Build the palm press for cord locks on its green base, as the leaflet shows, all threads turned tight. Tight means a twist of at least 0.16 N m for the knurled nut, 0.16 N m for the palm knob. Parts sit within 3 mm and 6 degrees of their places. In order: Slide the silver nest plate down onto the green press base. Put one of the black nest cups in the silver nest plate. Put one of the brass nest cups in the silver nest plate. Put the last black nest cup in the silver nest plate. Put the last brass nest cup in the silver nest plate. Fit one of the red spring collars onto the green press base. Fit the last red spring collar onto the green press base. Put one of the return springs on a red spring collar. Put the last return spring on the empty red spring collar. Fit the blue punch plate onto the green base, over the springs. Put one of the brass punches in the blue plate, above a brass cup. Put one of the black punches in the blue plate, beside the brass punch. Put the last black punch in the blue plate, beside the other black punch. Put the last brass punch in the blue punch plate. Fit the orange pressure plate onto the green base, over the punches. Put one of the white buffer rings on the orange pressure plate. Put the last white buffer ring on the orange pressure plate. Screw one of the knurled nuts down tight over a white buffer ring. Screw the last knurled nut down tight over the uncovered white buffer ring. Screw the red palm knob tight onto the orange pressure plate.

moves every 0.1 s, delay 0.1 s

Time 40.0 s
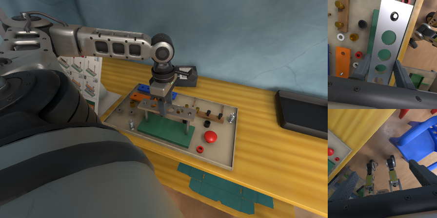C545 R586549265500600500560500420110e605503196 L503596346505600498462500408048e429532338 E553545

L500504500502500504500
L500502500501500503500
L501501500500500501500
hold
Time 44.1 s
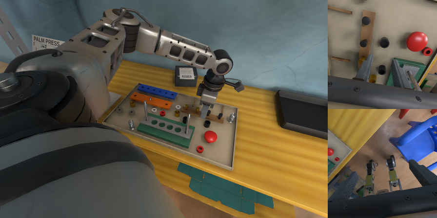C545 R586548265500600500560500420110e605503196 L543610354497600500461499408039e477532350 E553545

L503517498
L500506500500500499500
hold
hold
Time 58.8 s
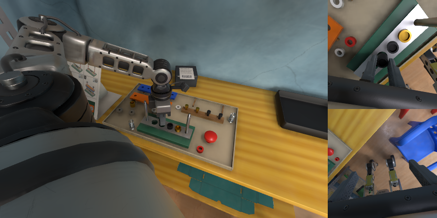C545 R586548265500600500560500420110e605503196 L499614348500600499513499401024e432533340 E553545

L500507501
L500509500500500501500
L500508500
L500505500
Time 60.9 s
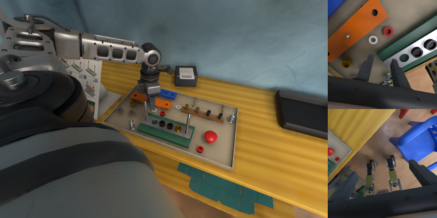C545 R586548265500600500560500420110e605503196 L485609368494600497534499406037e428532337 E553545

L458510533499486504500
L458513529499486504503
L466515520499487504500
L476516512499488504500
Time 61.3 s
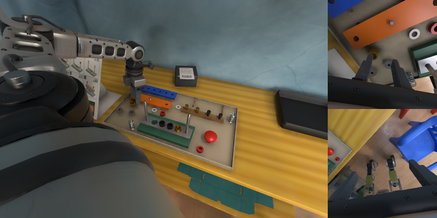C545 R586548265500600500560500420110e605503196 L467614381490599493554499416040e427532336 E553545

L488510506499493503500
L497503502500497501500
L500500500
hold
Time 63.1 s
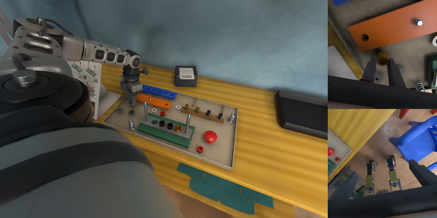C545 R586548265500600500560500420110e605503196 L463623383487599491561500420024e430534339 E553545

L508480499500501500500
L522479495500506500500
L535483488500511500500
L540486481500513500500
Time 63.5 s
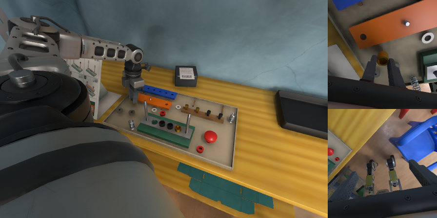C545 R586548265500600500560500420110e606503196 L467616382487599491558500418024e429533338 E553545

L538488475499513500500
L534491468499513500500
L528493464500514500500
L521497459500514499500
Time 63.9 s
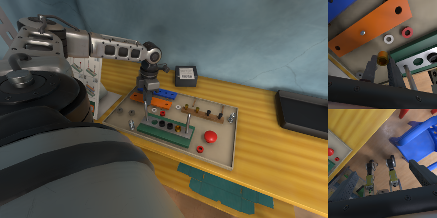C545 R586548265500600500560500420110e605503196 L484611371485599494540500408024e433533340 E553545

L515502458499513499500
L508507465499513500500
L503509475500513500500
L500506487500508500500
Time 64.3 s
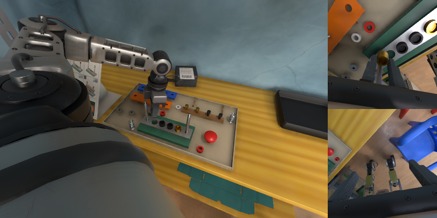C545 R586548265500600500560500420110e605503196 L491611354485599497520500402024e432534340 E553545

L500502496
hold
hold
L500503501
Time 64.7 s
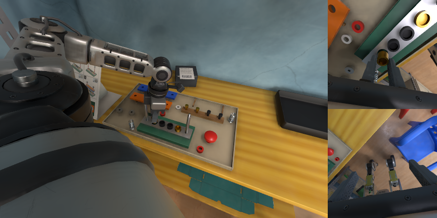C545 R586548265500600500560500420110e605503196 L491613351485599498513500401024e432534340 E553545

L500506501499500500500
L500508501
L500508500
hold
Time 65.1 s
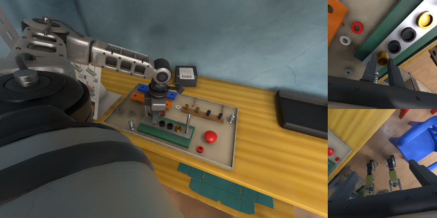C545 R586548265500600500560500420110e605503196 L491615351485599497513499401024e433534341 E553545

hold
hold
L500502500
L500504500500500500510
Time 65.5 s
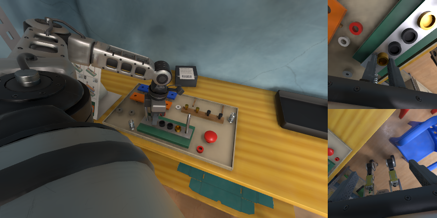C545 R586548265500600500560500420110e605503196 L491617351485599497513499401024e434534341 E553545

L500503500
L500501500
hold
L500499500
L500494500
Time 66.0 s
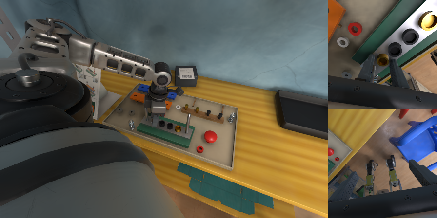C545 R586548265500600500560500420110e605503196 L491618351485599497513499401034e434535341 E553545

L500488501500499501500
L502483502499493503500
L505481504497486505500
L508486511497483506500
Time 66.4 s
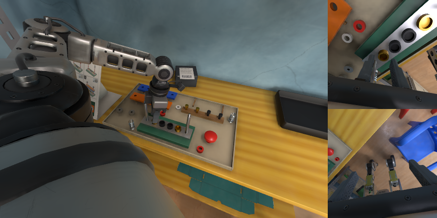C545 R586548265500600500560500420110e605503196 L491612352482598495520499402034e434534341 E553545

L510493517497483506500e520499510
L509501519497483505500e521499510
L507507519497483505500
L505511519497483506500
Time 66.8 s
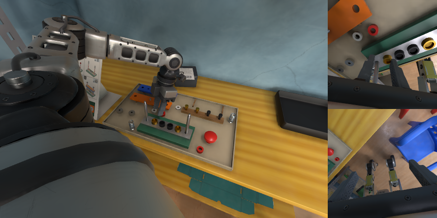C545 R586549265500600500560500420110e605503196 L495610359476596485546497411034e442534345 E553545

L504513518497484506500
L504514517497484506500
L506515515497483505500
L506514510497483505500
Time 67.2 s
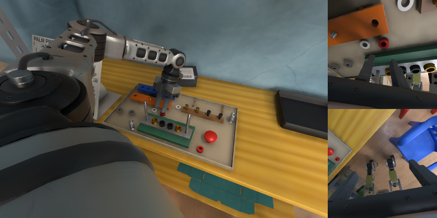C545 R586548265500600500560500420110e605503196 L497616367473592473567498426034e453537348 E553545

L505511505498485505500
L503506501499491504500
hold
hold
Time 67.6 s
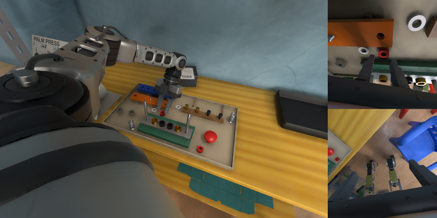C545 R586548265500600500560500420110e605503196 L499620368473590465579500439034e460540349 E553545

L500508500500500499500
L501515500
L500512500
L500505500
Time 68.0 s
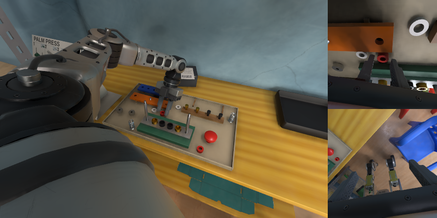C545 R586548265500600500560500420110e605503196 L499624368473590465579500439034e461542349 E553545

L500501500
hold
L500500500500500500481
hold
hold
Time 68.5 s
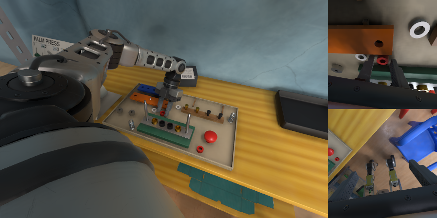C545 R586548265500600500560500420110e605503196 L499624368474590465579500439030e462543349 E553545

hold
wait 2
L500492500
L499482500500501500500
L498472499500507500500
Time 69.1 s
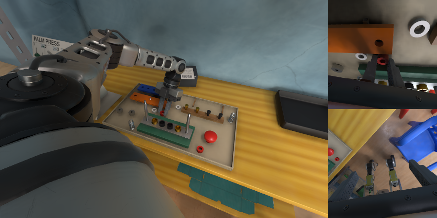C545 R586548265500600500560500420110e605503196 L499623368474590465579500439022e461542349 E553545

L497465498500514500500e491484501
L495463497500516501500e490483500
L493464495500517501500
L490466492499517500500
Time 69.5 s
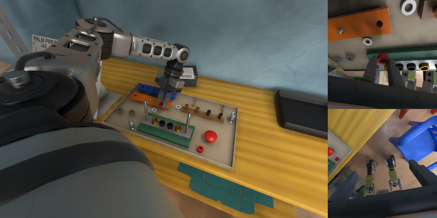C545 R586548265500600500560500420110e605503196 L498609368468590471568500427022e456536349 E553545

L488467489499517500500
L485469486500517501500
L483472484500517501500
L480477482499517500500
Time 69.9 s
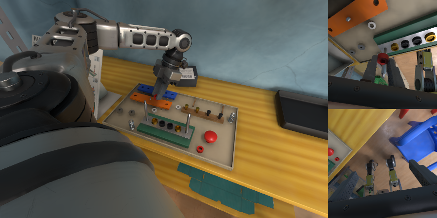C545 R586548265500600500560500420110e605503196 L492594363461590480546500411022e448532347 E553545

L480482481499517500500
L483493484500517500500
L489503490500515501500
L494505495499509501500
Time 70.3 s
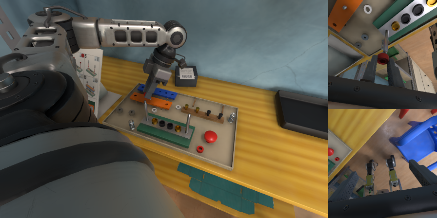C545 R586548265500600500560500420110e605503196 L484587355458590491521500402022e438531343 E553545

hold
hold
hold
L501504500
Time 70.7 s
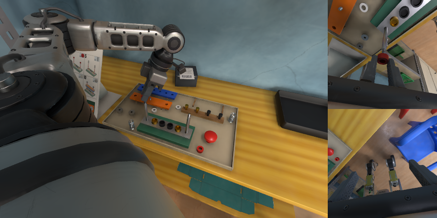C545 R586548265500600500560500420110e605503196 L483588354456590494513499401022e437531342 E553545

L500509500
L500515501
L500517501
L500511500501501499500
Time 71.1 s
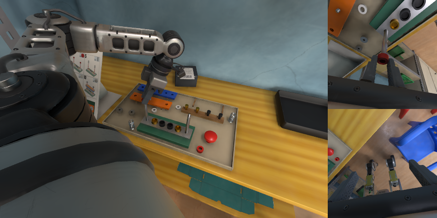C545 R586548265500600500560500420110e605503196 L483593354456590493513499401022e437532343 E553545

L500504500
hold
hold
L500520500
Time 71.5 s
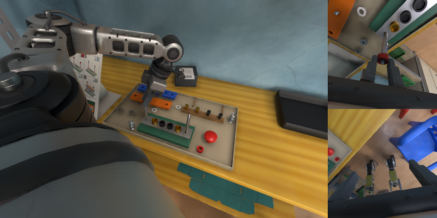C545 R586548265500600500560500420110e605503196 L483595354457590495513500401022e437532343 E553545

L500540500
L500547500
L500543500e513504506
L500530500e511503504
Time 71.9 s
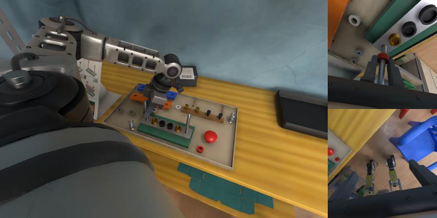C545 R586548265500600500560500420110e605503196 L483611354456590494513500401022e440534344 E553545

L501514500
L500506500
L500502500500500500512
hold
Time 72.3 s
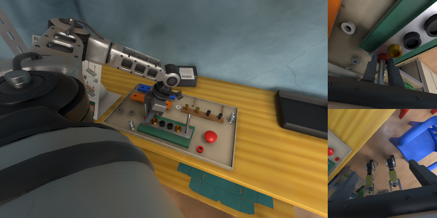C545 R586548265500600500560500420110e605504196 L483617354457590495513500401022e443535345 E553545

hold
hold
L500498500
L501488501
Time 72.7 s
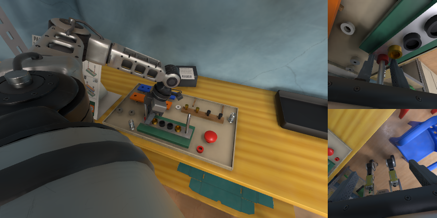C545 R586548265500600500560500420110e605504196 L483617354457590495513500401034e443535345 E553545

L504476501500499500500
L513465501500496500500
L523460501500494500500
L532463497499493500500
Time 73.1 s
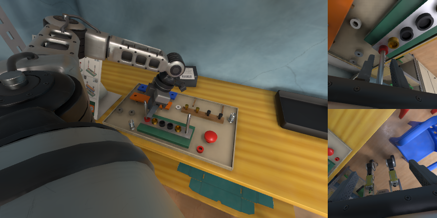C545 R586548265500600500560500420110e606503196 L487605355457590493517500401034e443534345 E553545

L538468491499492500500
L541473485500492501500
Re500500500 L542477481500493501500e537492508
L542482477500493500500
